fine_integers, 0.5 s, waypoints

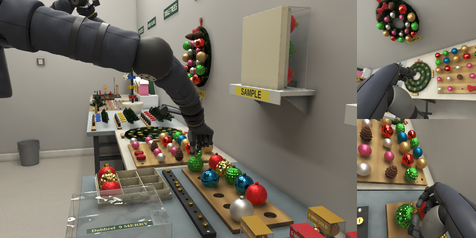R 655 -244 61, 0 0 -100, 91 41 0, 7, tips 17 31 106, 18 63 108, 7 43 73, -10 41 63, -22 40 58. L 559 170 427, 0 0 -100, -100 0 0, 96, tips 15 12 123, 21 -106 124, 4 -106 125, -13 -107 122, -28 -104 102. Base. Camera -111 -965 377, 68 72 -18, 73 -69 0
65543,-24432,6050,17059,26377,-15,712,1735,3080,10596,1790,6283,10776,653,4302,7262,-990,4084,6304,-2173,3956,5779,55907,16982,42731,22198,-22202,-32,9600,1512,1202,12308,2106,-10567,12423,401,-10621,12529,-1250,-10689,12155,-2811,-10440,10220,0,0,0

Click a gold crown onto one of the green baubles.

65548,-24562,6976,22115,22331,-34,690,1734,3080,10674,1723,6253,10765,576,4311,7387,-990,4084,6504,-2156,3952,5934,55880,16992,42745,22200,-22203,-26,9600,1512,1200,12309,2106,-10567,12423,401,-10621,12529,-1250,-10689,12155,-2811,-10440,10220,-1,0,-1
